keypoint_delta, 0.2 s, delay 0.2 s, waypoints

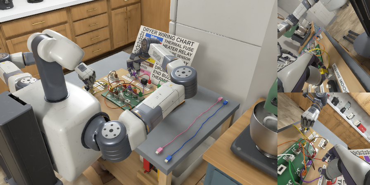R -36 665 1123, 0 100 0, -71 0 71, 11, tips 15 29 124, 15 65 125, 7 44 74, -10 40 66, -21 39 60. L -280 741 1123, 23 97 7, -70 12 70, 1, tips 15 -36 124, 16 -60 125, 7 -45 63, -10 -43 56, -22 -42 51. Base. Camera 789, -1 57 82, 100 2 0

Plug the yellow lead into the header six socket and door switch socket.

R501501502495499503501499496t500499500i500500500m500500500l500500500 L508501494491500509485504515t501504500i499498499m500501507r500502506l501502505 B500501500
